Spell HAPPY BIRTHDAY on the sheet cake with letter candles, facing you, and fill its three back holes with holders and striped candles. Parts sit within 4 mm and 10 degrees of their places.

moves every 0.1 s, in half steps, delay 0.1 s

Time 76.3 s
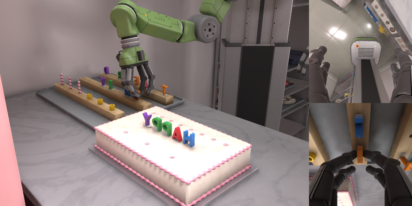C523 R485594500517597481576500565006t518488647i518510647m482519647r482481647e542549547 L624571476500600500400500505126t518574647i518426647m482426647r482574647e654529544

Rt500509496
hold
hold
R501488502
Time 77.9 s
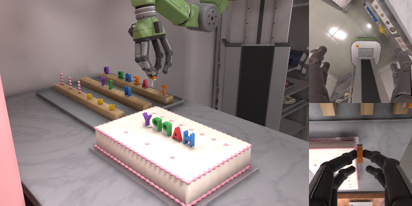C523 R501569471516597482576500566005t518489647i518510647m482519647r482481647e539539535 L624571476500600500400500505126t518574647i518426647m482426647r482574647e654529544

R556488405
R556492402
R556494402
R555496403
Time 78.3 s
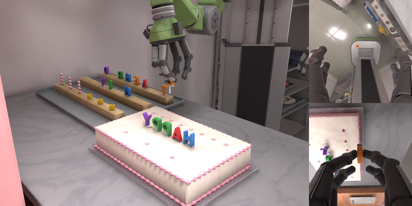C523 R514567450517597482575499566005t518489647i518510647m482519647r482481647e538540522 L624571476500600500400500505126t518574647i518426647m482426647r482574647e654529544

R555496403
R556496402
R555496403
R555496403
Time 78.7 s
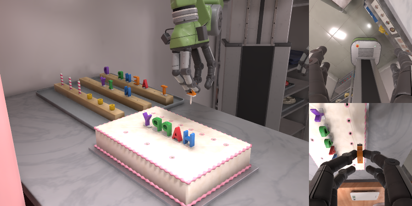C523 R525567429517597482575499566005t518489647i518510647m482519647r482481647e540536507 L624571476500600500400500505126t518574647i518426647m482426647r482574647e654529545

R555498403
R553506404
R548516411
R533532439
